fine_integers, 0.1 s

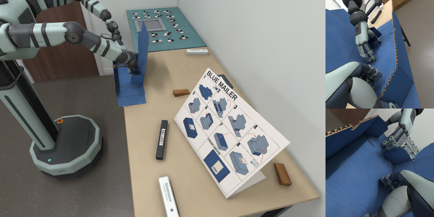R 583 -17 795, 2 -3 -100, 17 99 -2, 81, tips 13 -7 104, 18 87 105, 3 87 105, -10 87 102. L 512 146 819, -14 -10 -99, -59 81 0, 61, tips 13 -2 104, 17 -76 105, 3 -76 105, -10 -76 102. Base. Camera 598 -1027 1511, 12 69 -71, 99 -16 1
58282,-1692,79492,2647,31038,-361,8060,1312,-749,10387,1797,8684,10504,349,8716,10459,-1005,8652,10245,51173,14642,81935,9235,-28298,849,6095,1311,-229,10437,1717,-7596,10524,342,-7570,10510,-1046,-7595,10225,0,0,0

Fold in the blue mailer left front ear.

58103,-1802,78058,2788,31207,-1089,8060,1332,-732,10392,1803,8700,10525,-90,9771,10491,-1001,8671,10241,52870,12555,82075,8565,-28484,776,5985,1236,-303,10440,1714,-7612,10523,341,-7579,10508,-1082,-7670,10217,-3,-3,0
